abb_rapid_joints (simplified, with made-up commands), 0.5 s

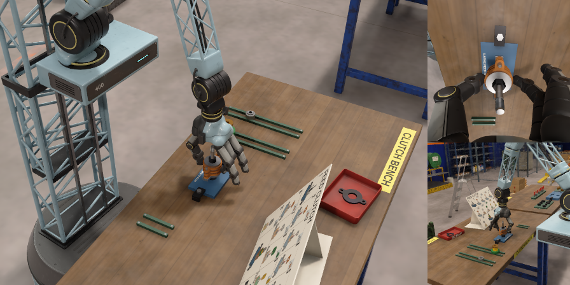R joints -5 32 -5 129 9 18 -15, 561 -1 71, 3 0 -100, 99 12 3, 56, tips 0 -41 176, 30 95 177, 0 38 178, -30 95 176. Torso joints 607. Base. Camera 1298 -1072 1256, -43 63 -65, 82 58 1
MoveAbsJ [-4.5,31.9,-5.3,128.8,9.2,18.2,-15.5], v10, fine, tool0;
g_MoveTo 55.7;
Set_thumb [0.0,-40.6,175.7];
Set_index [30.3,94.8,176.6];
Set_middle [0.0,38.4,177.9];
Set_ring [-30.3,94.9,176.4];
Set_torso [606.9];
Set_base [0.0,0.0,0.0];

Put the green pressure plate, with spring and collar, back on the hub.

MoveAbsJ [-6.5,26.7,-7.0,129.0,8.0,23.1,-13.8], v100, fine, tool0;
g_MoveTo 79.7;
Set_thumb [0.0,-53.4,175.7];
Set_index [30.3,114.9,164.7];
Set_middle [0.0,50.3,177.9];
Set_ring [-30.3,115.9,164.5];
Set_base [-0.1,0.0,0.0];
